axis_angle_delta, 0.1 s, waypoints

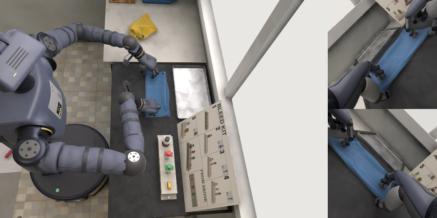R 510 30 836, 5 0 -100, 99 12 5, 34, tips 15 22 125, 24 70 125, 6 71 125, -10 40 66, -21 39 60. L 539 250 836, 4 -2 -100, -89 46 -5, 36, tips 15 -19 125, 23 -70 125, 6 -70 125, -10 -40 66, -22 -40 59. Base. Camera 368 -518 1995, 17 42 -89, 98 -16 11

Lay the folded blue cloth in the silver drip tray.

right position: 0.1 -0.1 -0.1; rotation: 0.35 0.67 0.65 0.8; gripper: 2.4; thumb: 0.0 0.5 0.0; index: 0.0 -0.3 0.0; middle: 0.0 -0.5 0.0; ring: 0.0 0.0 0.0; little: 0.0 0.0 0.0
left position: 0.1 0.0 -0.5; rotation: -0.72 -0.66 0.20 0.3; gripper: 2.3; thumb: 0.1 -0.8 -0.1; index: 0.0 0.4 0.0; middle: 0.0 0.5 0.0; ring: 0.0 0.0 -0.1; little: 0.0 0.0 -0.1
base: 0.0 0.0 0.1
